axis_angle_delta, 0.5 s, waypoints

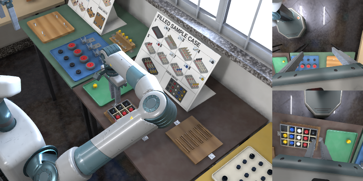R 498 -70 70, 0 -1 -100, 14 99 -1, 24. L 352 505 276, 0 0 -100, 0 100 0, 128. Base. Camera -54 -776 1093, 47 49 -74, 71 -70 -1

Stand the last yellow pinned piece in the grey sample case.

right position: 1.5 15.4 -0.7; rotation: 0.81 -0.58 0.00 0.6
left position: 0.0 0.0 0.0; rotation: -0.31 -0.95 0.02 0.1
base: 0.0 0.0 0.0
